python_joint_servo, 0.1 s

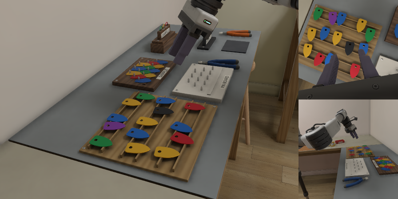R joints 51 97 -69 121 -95 86 45, 723 102 976, 45 17 -88, 43 -90 4, 41. Torso joints 540. Camera 598 741 1230, 26 -83 -50, -96 -28 -4
arm.servo_j([0.895, 1.690, -1.211, 2.107, -1.665, 1.497, 0.783])
arm.gripper.move(0.041)
torso.move(0.540)

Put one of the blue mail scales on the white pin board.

arm.servo_j([0.914, 1.643, -1.289, 2.077, -1.809, 1.425, 0.847])
